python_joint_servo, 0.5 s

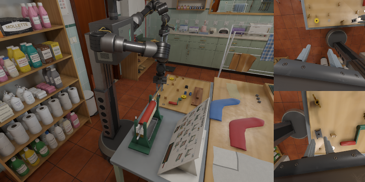R joints 83 -12 -121 89 -61 -7 -84, 401 41 925, 1 -1 -100, 100 9 1, 29. L joints 143 62 -128 140 -79 23 -42, 347 390 1230, 0 0 -100, -40 -92 0, 58. Torso joints 904. Base. Camera 585 -1016 1614, -29 78 -55, 94 33 -3
right.servo_j([1.442, -0.203, -2.105, 1.558, -1.069, -0.129, -1.464])
right.gripper.move(0.029)
left.servo_j([2.504, 1.083, -2.241, 2.439, -1.387, 0.393, -0.730])
left.gripper.move(0.058)
torso.move(0.904)
base.move(0.000, 0.000, 0.000)

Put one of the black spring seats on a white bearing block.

right.servo_j([1.317, -0.194, -2.117, 1.440, -1.052, -0.184, -1.591])
left.servo_j([2.506, 1.084, -2.240, 2.440, -1.389, 0.396, -0.730])
